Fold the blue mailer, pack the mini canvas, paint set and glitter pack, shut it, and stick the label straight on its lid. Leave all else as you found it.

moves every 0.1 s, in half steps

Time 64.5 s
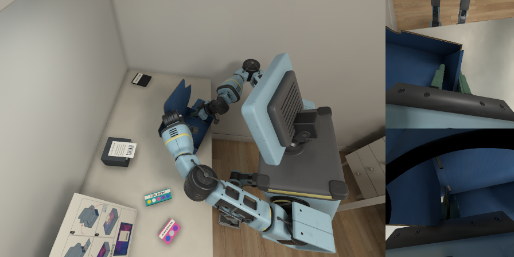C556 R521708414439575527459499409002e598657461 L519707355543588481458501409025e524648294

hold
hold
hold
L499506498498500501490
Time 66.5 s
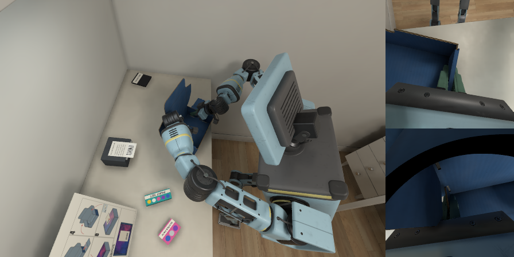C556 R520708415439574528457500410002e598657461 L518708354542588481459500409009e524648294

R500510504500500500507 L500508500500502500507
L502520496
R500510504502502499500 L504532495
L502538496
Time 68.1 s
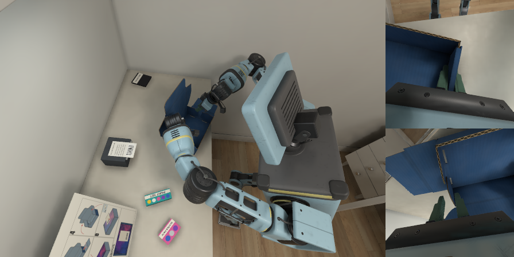C556 R529691413460590518459500409025e600648461 L518712355537591483458500409009e523648292

R530470517484500467497
R540488555487500473500
R551506588489500476497
R559524605488500474500
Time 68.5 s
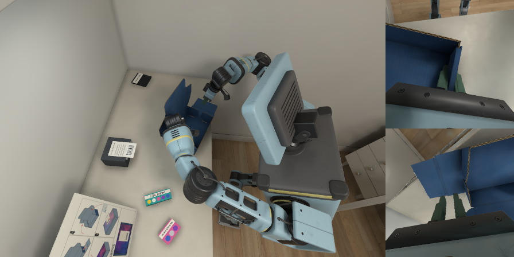C556 R539690426479597509459500409019e609647464 L518712355537591483458500409009e523648293

R559544605488500474497e581524522
R551562595489500476500
R543570582491500478497
R530560562493500481500
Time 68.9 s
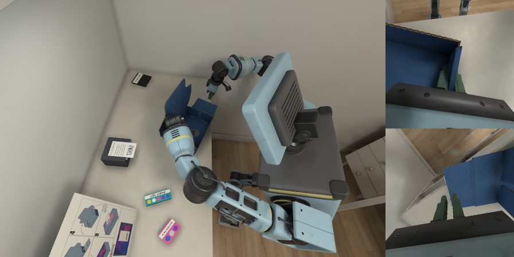C556 R549701444494600502459499409013e623653468 L518712355537591483458500409009e523648293

R519542540497500488497
R507522519
R500506504500500500497
hold
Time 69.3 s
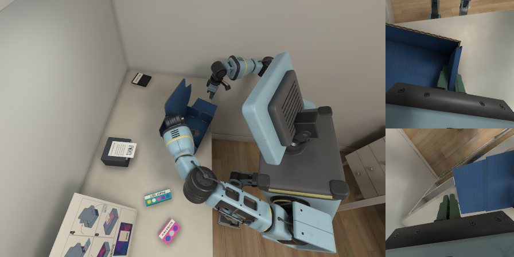C556 R552706449500600500459500409003e626655468 L518712355537591483458500409009e523648293

R498500501500500500497
R492500503
R477500505
R471506507
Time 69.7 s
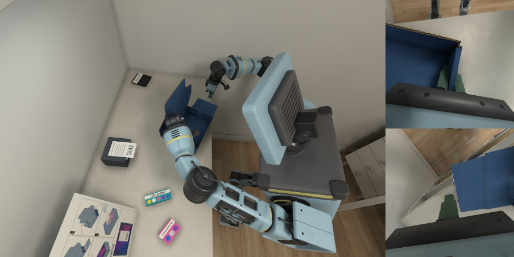C556 R549706449500600500459500409000e624655468 L518712355537591483458500409009e523648293

R481524503
R493538500
R496534498
R497524495
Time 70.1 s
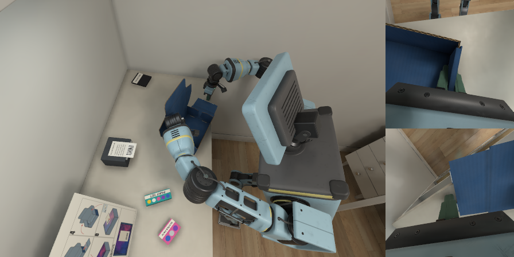C556 R547712449500600500459500409000e622656468 L518712355537591483458500409009e523648293

R497516495
R496512493
R491506489
R490506485499500498500
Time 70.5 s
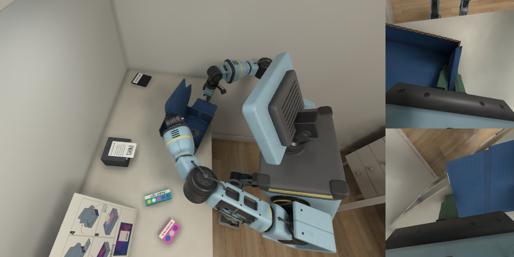C556 R547713448500600501459501409000e621657468 L518712355537591483458500409009e523648293

R492504488
R492498488
R492488488e498488501
R492476488
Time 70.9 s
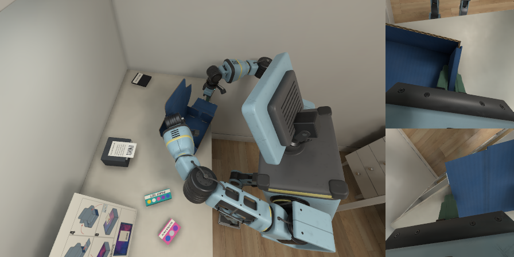C556 R547713448501600501458501409000e620656468 L518712355537591483458500409009e523648292

R490466485
R487462480
R485464476
R485470472
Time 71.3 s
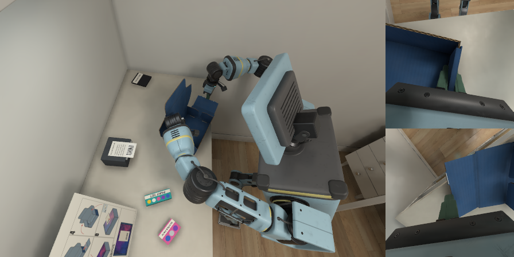C556 R546704445501600501459501409000e618653467 L518712355537591483458500409009e523648292

R482474469
R492484477492500505500
R518508503479500511500
R549534521468500513500
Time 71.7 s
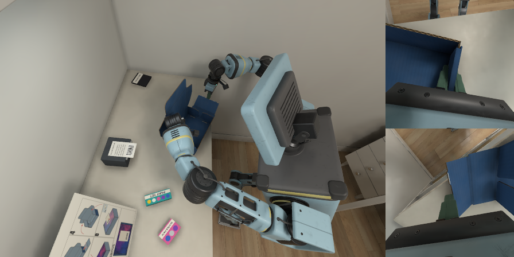C556 R548702444496600492459491409000e621653468 L518712354537591482457500410009e523648293

R575548517464500514500
R570546506469500515500
R539528499482500509500
hold
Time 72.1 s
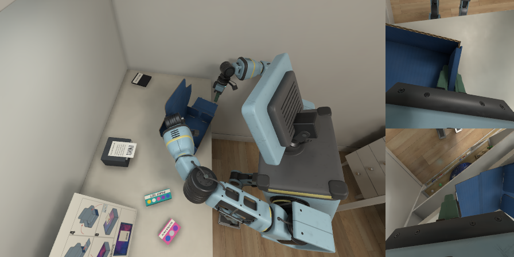C556 R559710445488596475461472412000e641658469 L518712355537591483458500409009e523648293

hold
hold
hold
hold
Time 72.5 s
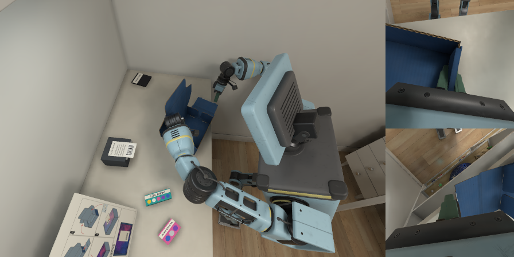C556 R559710445488596475460472412000e641658469 L518712355537591483458500409009e523648293

R498502504
hold
hold
hold
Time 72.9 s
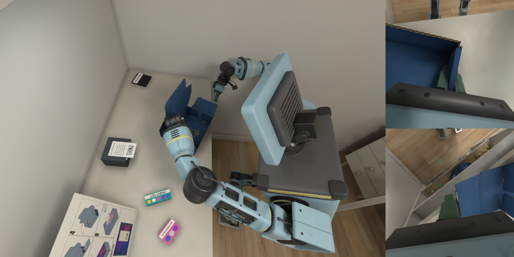C556 R559710445488596475460472412000e641658469 L518712355538591483458500409009e523648293

R496512498505500497500
R496520493510500496500
R493516485507500496500
R491504482502500499500
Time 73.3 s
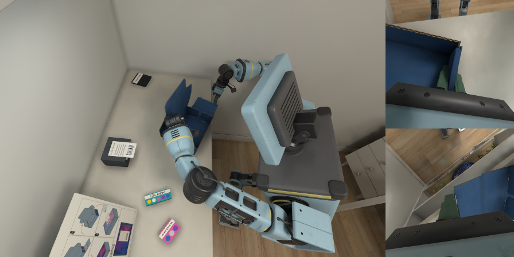C556 R558712443491597479460477411000e639659469 L518712355538591483458500409009e523648293

R490488485490500504500
R490474485478500509500
R487470480473500513500
R485472472471500514500
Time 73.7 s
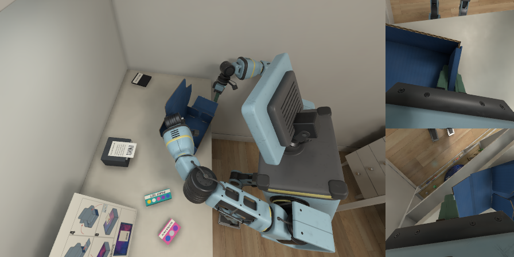C556 R557707441484593466461462416000e641658469 L518712355538591482458500409009e523648293

R480478461474500512500
R474482452478500509500
R472478444481500507500
R471478443480500506526e478494502
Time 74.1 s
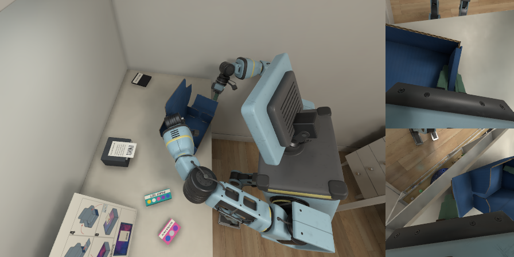C556 R553702431478585452464448423000e640658469 L518712355538591482458500409009e523648293

R475486449477500505500e485494502
R480498461473500505540
R486508474471502507540
R488510477471502507523
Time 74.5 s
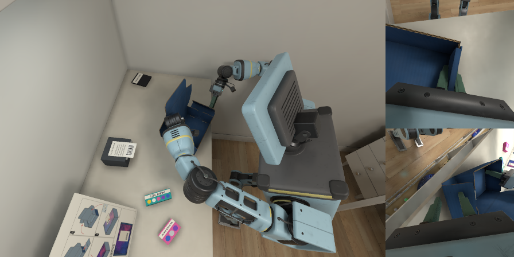C556 R549701423475573437467432435048e639658469 L518712355538591482458500409009e523648293

R485502469473502505500
R483490461477502501500
R479480456489500490500
R479476452505498478508
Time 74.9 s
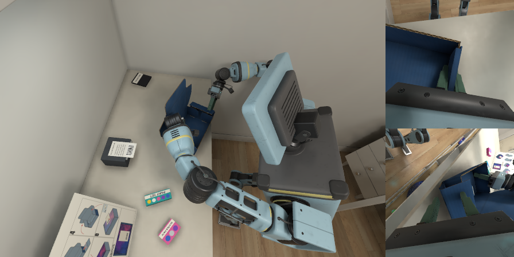C556 R546698415476565428464425444050e635659469 L518712355538591482458500409009e523648293

R477480448525492465500e405472496
R476488447545486455506
R472502449556482450500
R474516455556482450500
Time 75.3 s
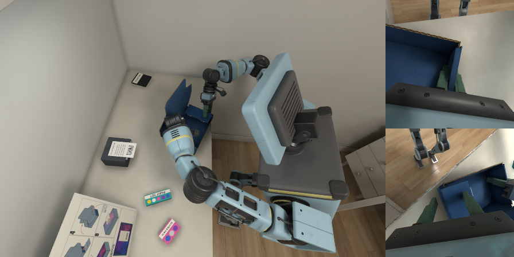C556 R541696403508587452452461421061e610652465 L518712355538591482458500409009e523648293

R481532474546482457500
R490544492536484463492
R497546507526486470500e433496457
R500542512519488474489
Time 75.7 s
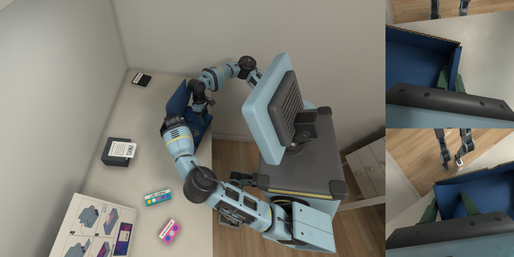C556 R540704402535590476456494410047e587648454 L518712355538591483458500409009e523648293

R502530515512492481500
R504520517505496490490
R504508517501498497500
R505502516499500498466
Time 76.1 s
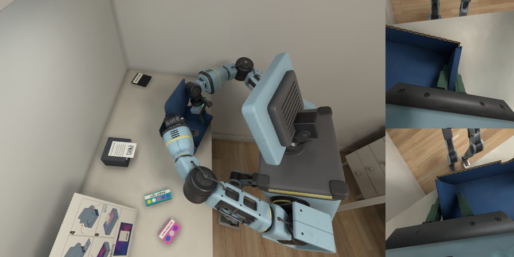C556 R540708404542589480458499409029e584649452 L518712355538591483459500409009e523648293

R505498516
R505496516502500499500
hold
hold
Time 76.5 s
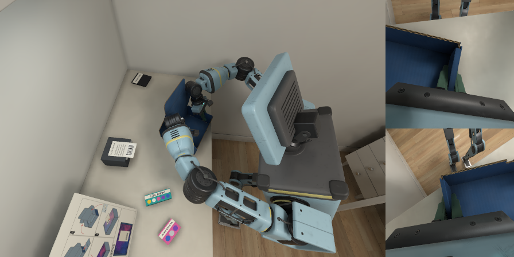C556 R541707406543588481459500409009e585649452 L518712355538591483459501409009e523648293

R499498503
hold
hold
hold
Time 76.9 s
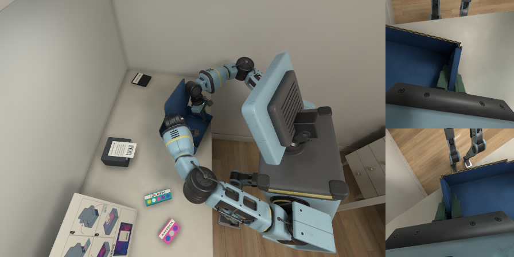C556 R541707406543588482459501409009e584649452 L518712355538591483458501409009e523648293

hold
hold
R499512503498500501507
R500524504
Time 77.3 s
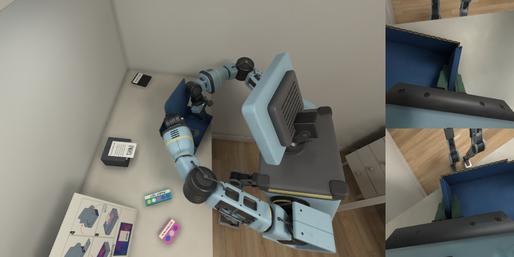C556 R541708406543588481459500409009e585650452 L518712355538591483458501409009e523648293

R502530503
R502536503
R502540503
R504542502
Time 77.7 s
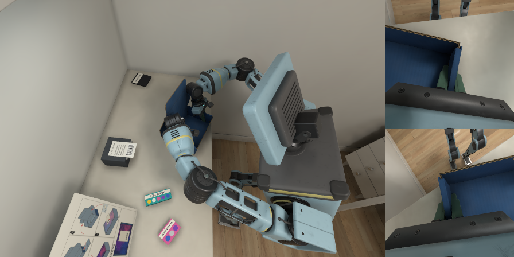C556 R541710406539591483459500409010e585651453 L518712355538591483458501409009e523648293

R504538502
R507534500494502487500
R507526500
R507520500
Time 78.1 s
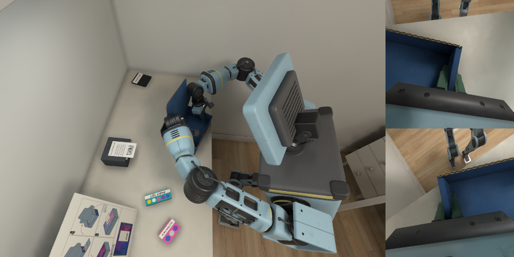C556 R541711406537591483459499409009e586651453 L518711355538591483459501409009e523648293

R507518500
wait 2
L505528492
L505534492
L505536492
hold
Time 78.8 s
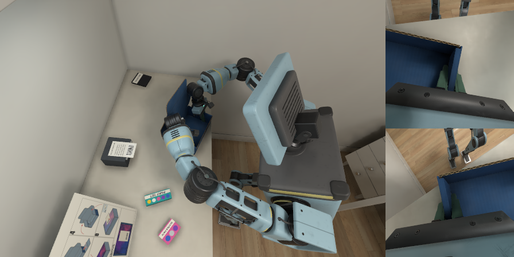C556 R541711406537591483459500409009e586651453 L518712355538591483458501409010e523649293

L505528492
R507516500496502486517 L507518493493500488516
R504502500496500486500e491500494 L507504493
R504484500495500489500 L508484495495498489500
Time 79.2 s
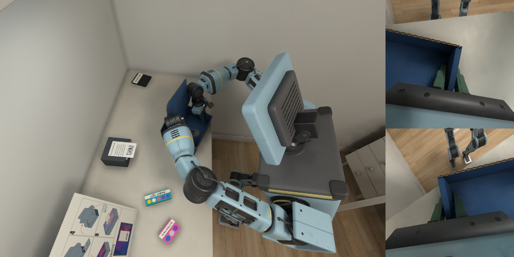C556 R541710406539591483459500409026e586650453 L518711355539591482458500409025e523648293

R500456500501500502500 L507458496501498502500
R498428501506500517500 L501430497506498517500
R498416501511500529500e530448510 L499416498513500527500
R499420506514500529500 L496418498515500531500
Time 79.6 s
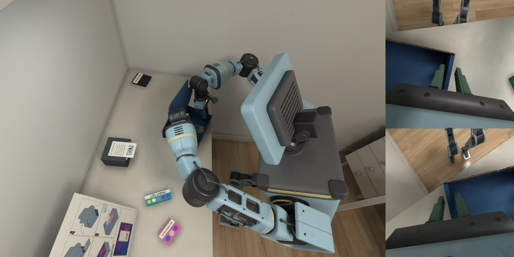C556 R541697407528595487460500409026e590643455 L519699354529595487459500409026e523638287

R502428518514500529500 L489428486513500532500e510428449
R507440529513500527500 L484440475513500527500e510438444
R507466522507500519500 L490464480508500516500
L496488493
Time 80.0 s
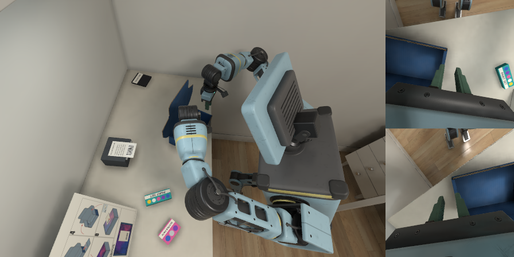C556 R542685411509599496459500409026e598637458 L517686351510599496459500409026e525626277

R498500501
hold
hold
hold
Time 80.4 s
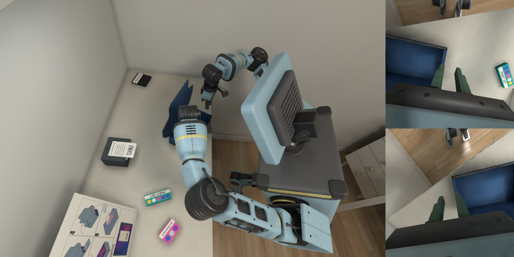C556 R542685411509599496460500409026e599637458 L516686351510599496459500409026e525626277

R502502499 L502500499
R503502498 L502500499
L502500499
hold
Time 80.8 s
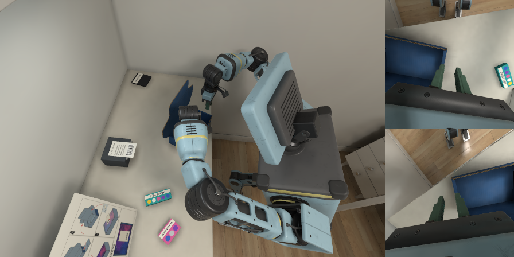C556 R542685411509599496460500409026e599637458 L516686350510599496459500409026e525626277

hold
hold
R504500526502500503540 L492502484501496502540
R509502556504502507540 L484502467500492504540
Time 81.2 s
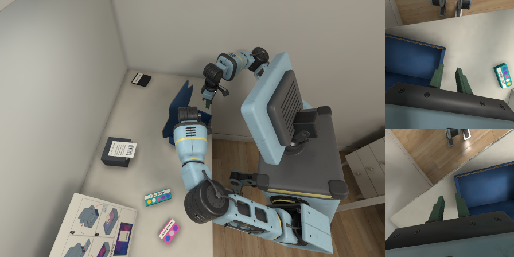C556 R543685414508600497459500409034e600637459 L515686348509600496461500408037e525626275

R516502582505502511540 L474502452502488506540
R518504602506502513540 L469504444502486506529
R506506614508502516540e571520526 L463506431500484507500e501494435
R488510616511504517539e557516518 L460508426501484509500e504496431
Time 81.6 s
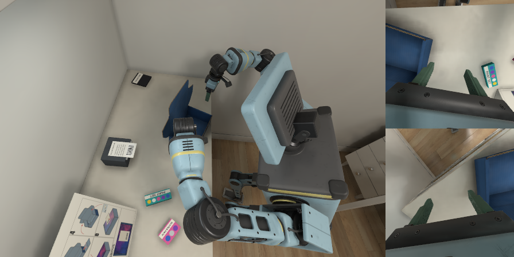C556 R545686433499600500458500409085e615642465 L509687337505600498470499405073e524625263

R462512607512504519500 L458510422501484509500e506498427
R435514596509504518500 L457512421501482509500
R411516580509504518500 L457514421501482509500
R397518565511504517500 L458518422501482509500
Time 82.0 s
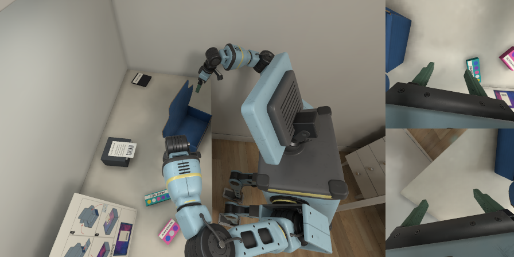C556 R530689456484598508455500411109e615644466 L499690318497600499484499401073e525626248

R390518558511502517500e433498481 L458520422501484509500
R391516555509502518500e433494476 L459520424503484508500
R389516554509504518500 L459520424501482509500e515512445
R389516554509504518500 L460520426500482507500e515510453
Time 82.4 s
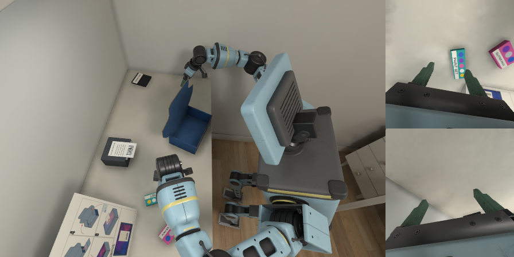C556 R507692468473595515453500412109e601644461 L490694302491600499497499400073e528629234

R393516551508502516500 L464516435500484507500
R401518546508502516500 L468516442502488506500
R420514534507502515500 L475514457502490506500
R442508525506502510500 L482510469500492504500
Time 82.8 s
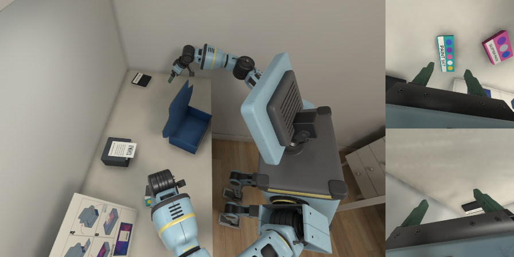C556 R489695478465591520451500413109e585648452 L484697291487599499506500400073e531632226

R468504513 L492504484
R488502503
hold
hold
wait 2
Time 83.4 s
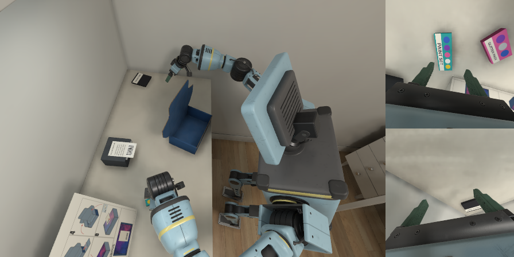C556 R486696479463591521451501413109e581649449 L483697289486599499507500400073e532633225

B501499501
B503494505
B505488511
B508481517
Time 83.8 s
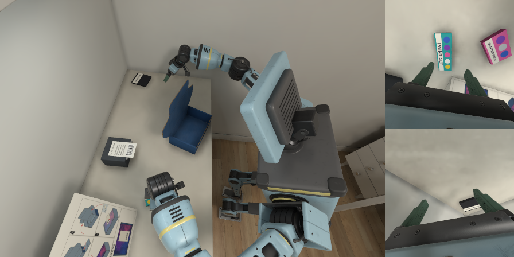C556 R482695479463591520453501412109e579649451 L483697289486599499509500400073e533633226

R499502503 B510476522
B512472526
B514468530
B515466532
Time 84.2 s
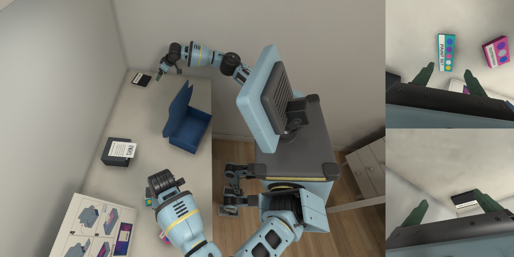C556 R467695480461591517460501408109e567649459 L484697291486599498517500401073e538633231

B516465532
B516466532
B515467531
B513469529
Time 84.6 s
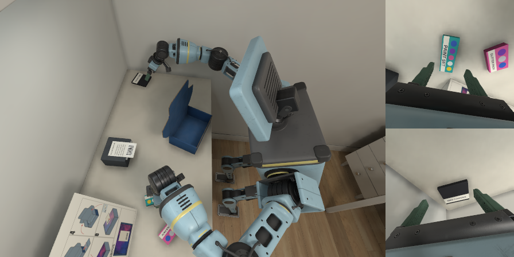C556 R450696479460591513469500405109e551649468 L485697293487599496526500404073e544633238

B511473525
B509478520
B507484515
B505490510
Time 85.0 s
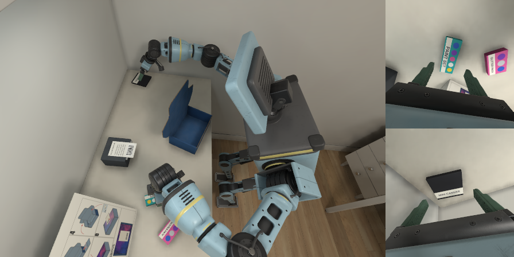C556 R440696478459591511475500403109e540649473 L485697294487599495532500405073e548633243

hold
hold
hold
hold
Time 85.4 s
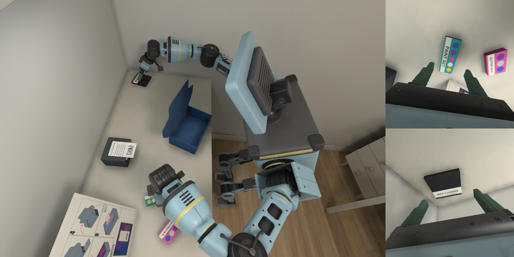C556 R440695477459591511475501403109e539649473 L485697293487599496532500405073e548633243

hold
R488524514500502500500 L500522506496500508500
R479546526 L500542513496500514500
R483560520498502501500 L501556510497502509500
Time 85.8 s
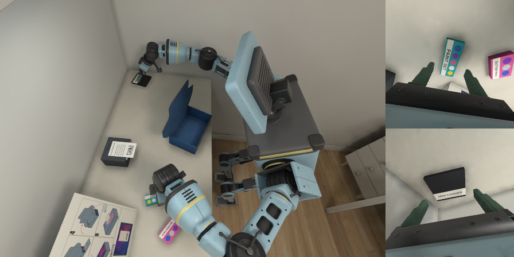C556 R437702481460591511474500403109e536652470 L485703295481598494532500405073e548634243

R494556508 L499556504
R501548502 L500550500
R500536500 L500536500
R499520498 L500520500
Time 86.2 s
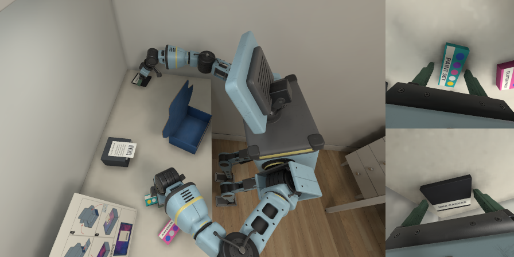C556 R436711481459591511473500404109e536657469 L485713295481598493531500405073e546638243

R500510500 L500510500
hold
R500500500
R499500498500500500481 L500500500501500502463
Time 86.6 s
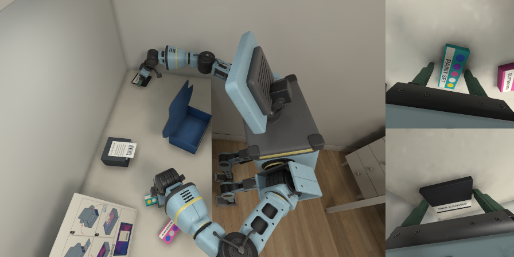C556 R436712481459591511473500404109e536658469 L485713295481598493531500405073e546639243

hold
L500500500500500500500
hold
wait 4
R501498502 L500498500
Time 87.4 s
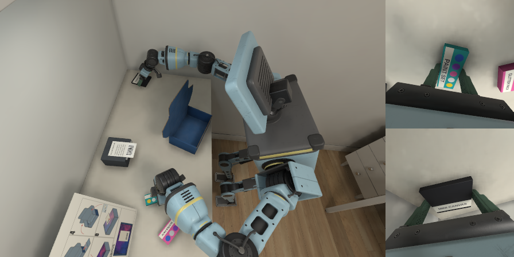C556 R436712481459591511473500404099e535658469 L485713295480598493531500405044e546639243

R501488502 L500488500e503488501
R500474500 L502474499
R501458497 L507456502
R505446496 L514442504
